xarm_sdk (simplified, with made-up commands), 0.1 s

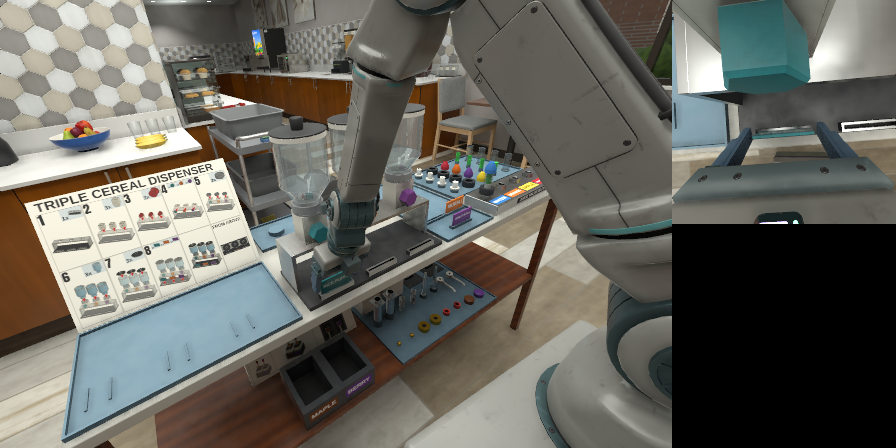R 527 119 52, 35 3 -94, 8 -100 0, 92. Base. Camera 42 337 502, 78 -37 -50, -47 -88 -7
arm.set_servo_cartesian([526.5, 118.8, 51.8, -179.9, -20.6, 4.7])
arm.set_gripper_position(709)
base.move(0.0, 0.0, 0.0)

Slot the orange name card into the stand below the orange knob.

arm.set_servo_cartesian([525.2, 113.0, 90.7, -180.0, -20.7, 4.8])
base.move(-0.1, 0.0, 0.0)
